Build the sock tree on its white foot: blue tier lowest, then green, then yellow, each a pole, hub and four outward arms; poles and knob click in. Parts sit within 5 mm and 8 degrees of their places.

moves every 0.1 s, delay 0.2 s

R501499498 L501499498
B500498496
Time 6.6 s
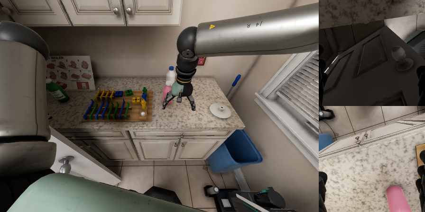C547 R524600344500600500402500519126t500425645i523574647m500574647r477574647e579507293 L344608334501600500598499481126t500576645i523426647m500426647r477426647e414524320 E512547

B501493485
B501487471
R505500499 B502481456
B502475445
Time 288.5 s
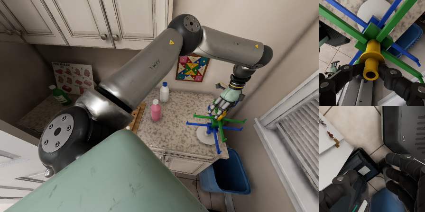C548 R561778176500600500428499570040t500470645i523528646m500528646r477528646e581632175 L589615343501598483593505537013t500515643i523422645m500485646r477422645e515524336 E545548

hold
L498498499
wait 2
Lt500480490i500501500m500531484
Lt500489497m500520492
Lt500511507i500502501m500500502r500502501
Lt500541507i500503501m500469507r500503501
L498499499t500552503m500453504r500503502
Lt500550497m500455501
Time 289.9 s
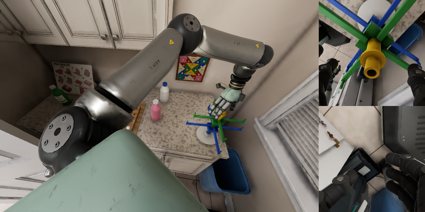C548 R561778176500600500428499570040t500470645i523528646m500528646r477528646e581632176 L589615342501598483593505537111t500568648i523426646m500439651r477425647e516524336 E545548

L498492500t500497499i500506501m500501499r500506500
L497486500t500493499i500509500m500507499r500508500
L493484500500499500500t500491499i500511500m500510500r500510500
L487486501500498500500t500490499i500510499m500510499r500510499
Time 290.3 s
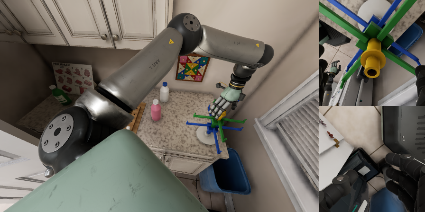C548 R561778176500600500428499570040t500470645i523528646m500528646r477528646e581632175 L589614342501598483593505537126t500573646i523428647m500429647r477428647e515524336 E545548

L475492504500497500500t500492500i500510500m500510500r500511500
L462500507501496500500t500493500i500510500m500511500r500511500
L453507509501494500500t500494500i500511500m500511500r500511500
L449510509501494500500t500493500i500511500m500511500r500511500
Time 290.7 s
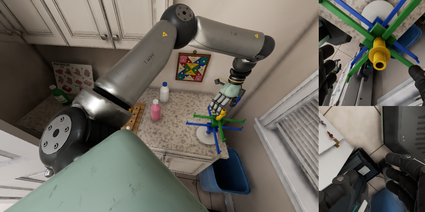C548 R560778176499600500428499570040t500470645i523528646m500528646r477528646e581632176 L584608343502599483592505540104t500562645i523441647m500441647r477441647e509520339 E545548

L451511508500494500500t500493500i500504500m500504500r500504500
L458509506500495500500t500492499i500504500m500504500r500504500
L469507504500496501500t500491499
L481505502t500496500i500504500m500504500r500504500
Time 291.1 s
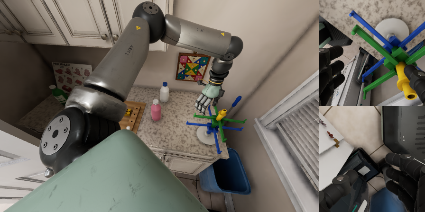C548 R561778176500600500428500570040t500470645i523528646m500528646r477528646e582632175 L564612347504599485588504548085t500556646i523453647m500453647r477453647e489520350 E545548

L492502501500499501500t500501500i500501500m500501500r500501500
L497500499t500499500
Li500501500m500501500r500501500
Lt500487500i500506500m500506500r500506500
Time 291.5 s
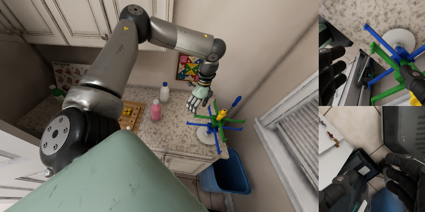C548 R561778176500600500428500570040t500470645i523528646m500528646r477528646e582632175 L555615349504599485586505551077t500550645i523455647m500455647r477455647e481521353 E545548

Lt500498500i500500499m500499500r500499500 B501501501
Lt500499500i500499500m500499500r500499500 B509505507
Lm500497500 B521514518
B532522528
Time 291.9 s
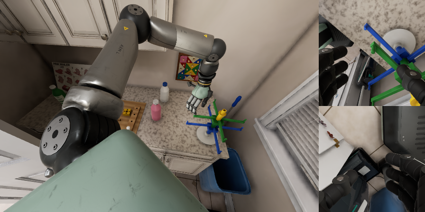C548 R561778176500600500428499570040t500470645i523528646m500528646r477528646e582632176 L555615348503599485586505551069t500544645i523458647m500458647r477458647e480521353 E545548

B537526532
B534523529
B524516521
hold
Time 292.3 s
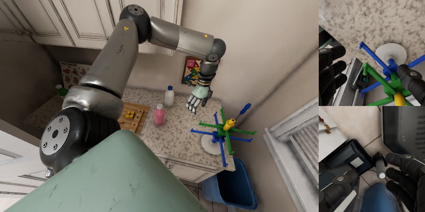C548 R561778178500600501428499570040t500470645i523528646m500528646r477528646e582632177 L555615350503599485586505551073t500546645i523455647m500456647r477456647e480522355 E545548

L497492486502500499500
hold
hold
hold
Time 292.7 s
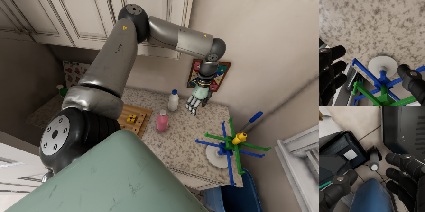C548 R560777173500600500428500570040t500470645i523528646m500528646r477528646e581631172 L554615346504599485586505551073t500546645i523455647m500455647r477456647e479521350 E545548

hold
hold
hold
hold
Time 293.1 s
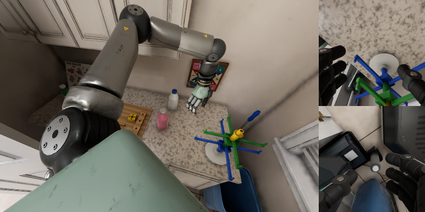C548 R561778177500600500428499570040t500470645i523528646m500528646r477528646e582632176 L555615349504599485586504551074t500546645i523455647m500455647r477456647e480522353 E545548

hold
R500500500 L497494497
L495491499
L485493496500498500500
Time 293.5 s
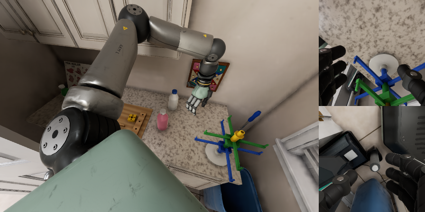C548 R561778176500600500428499570040t500470645i523528646m500528646r477528646e582632176 L555614348504599485586504551074t500546645i523455647m500455647r477456647e480521353 E545548

L473498491500497500500
L461506487500497500500
L455512484501496500500
L451517483501496501500
